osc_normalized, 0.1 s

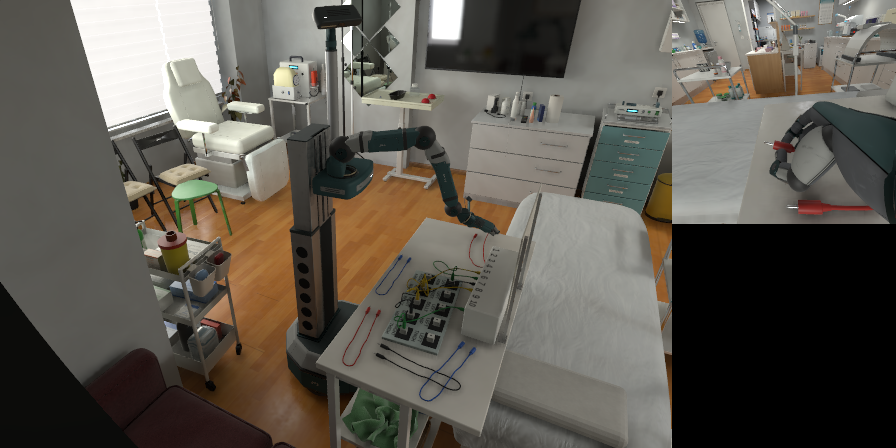R 695 244 878, 30 64 -70, 90 -43 0, 2, tips 18 34 106, 18 58 107, 6 44 64. Base. Camera 770 -1611 1915, -37 79 -49, 91 41 -3

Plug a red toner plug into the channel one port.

[0.000, 0.000, 0.000, 0.000, 0.000, 0.000, 0.99, 0.000, 0.000, 0.000, 0.000, 0.000, 0.000, 0.000, 0.000, 0.000, 0.000, 0.000, 0.000]
